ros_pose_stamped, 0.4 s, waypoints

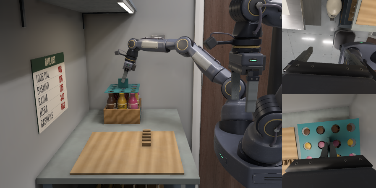R 623 -533 226, 34 0 -94, 1 -100 0, 6. L 218 381 336, 0 0 -100, 0 -100 0, 110. Base. Camera 437 1048 510, 5 -97 -23, -100 -5 -2
right_pose: {position: {x: 0.6231, y: -0.5335, z: 0.2256}, orientation: {x: -0.985, y: -0.004, z: -0.174, w: 0.001}}
right_gripper: {position: 0.0056}
left_pose: {position: {x: 0.2180, y: 0.3806, z: 0.3359}, orientation: {x: -1.000, y: 0.000, z: 0.001, w: 0.000}}
left_gripper: {position: 0.1100}
base: {forward: 0.0000, left: 0.0000, turn_left: 0.000}

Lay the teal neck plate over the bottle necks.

right_pose: {position: {x: 0.6230, y: -0.5317, z: 0.2124}, orientation: {x: -0.984, y: 0.001, z: -0.176, w: -0.001}}
right_gripper: {position: 0.0004}
left_pose: {position: {x: 0.2181, y: 0.3811, z: 0.3357}, orientation: {x: -1.000, y: 0.000, z: 0.000, w: 0.000}}
base: {forward: 0.0001, left: -0.0004, turn_left: 0.000}
